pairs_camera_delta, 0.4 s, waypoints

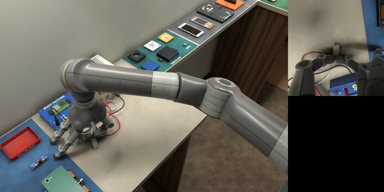R -174 138 890, -3 69 72, -92 27 -29, 0, tips 0 -15 158, 30 120 161, 0 9 160, -30 121 160. Camera 754, 0 -68 -74

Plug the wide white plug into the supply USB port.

position x=+0 y=+0 z=+0 thumb thumb_x=+0 thumb_y=+4 thumb_z=-1 index index_x=+0 index_y=+3 index_z=-2 middle middle_x=+0 middle_y=-6 middle_z=-2 ring ring_x=+0 ring_y=+2 ring_z=-2
